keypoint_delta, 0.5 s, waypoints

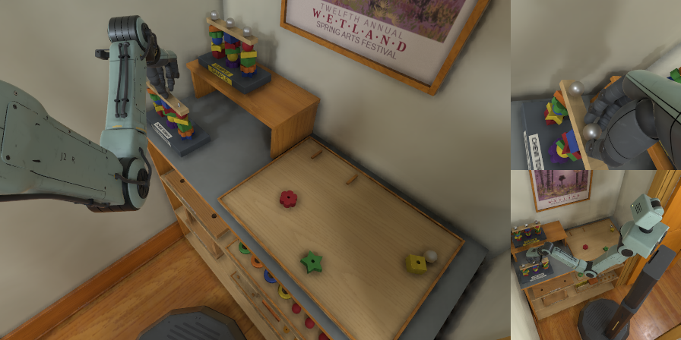R -285 502 756, 1 100 2, 8 -2 100, 19, tips 13 37 148, 33 74 150, 8 76 150, -13 52 67. Base. Camera 678, 0 76 64, 100 0 0

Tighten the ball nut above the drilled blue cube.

R502500500513501490480500510t504494500i498507499m500505499r500496509 B500500500
